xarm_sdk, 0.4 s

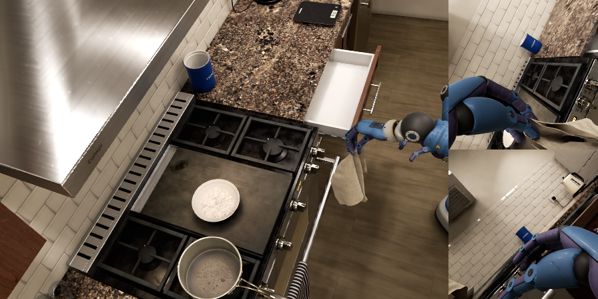R 634 -140 927, 99 0 16, -4 -98 22, 47, tips 14 10 144, 23 72 142, 6 72 142, -11 73 138. L 899 -99 1169, 32 -10 -94, -40 89 -23, 0, tips 14 -37 144, 23 -50 143, 6 -52 143, -10 -44 138. Camera 1418 565 2310, -9 -61 -79, -92 36 -17
right.set_servo_cartesian([633.9, -140.3, 927.0, 53.1, -74.2, 125.9])
right.set_gripper_position(344)
right.move_thumb(14.5, 10.4, 144.3)
right.move_index(23.4, 72.4, 142.2)
right.move_middle(5.9, 72.4, 142.3)
right.move_ring(-10.9, 73.2, 137.6)
left.set_servo_cartesian([898.9, -99.1, 1168.7, -166.1, 14.1, -152.2])
left.set_gripper_position(0)
left.move_thumb(14.1, -37.0, 143.8)
left.move_index(22.5, -50.5, 142.7)
left.move_middle(6.3, -52.2, 143.4)
left.move_ring(-10.5, -44.1, 137.5)

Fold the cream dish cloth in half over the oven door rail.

right.set_servo_cartesian([638.1, -136.4, 969.1, 18.4, -76.6, 163.7])
right.set_gripper_position(393)
right.move_thumb(14.4, 6.9, 143.3)
right.move_index(23.4, 75.9, 142.3)
right.move_middle(5.9, 75.7, 142.3)
right.move_ring(-11.0, 76.7, 137.6)
left.set_servo_cartesian([896.7, -82.8, 1188.0, -167.6, 12.1, -166.1])
left.move_thumb(17.4, -63.6, 138.9)
left.move_index(19.6, -34.7, 135.6)
left.move_middle(5.7, -41.2, 138.2)
left.move_ring(-10.5, -44.9, 137.5)
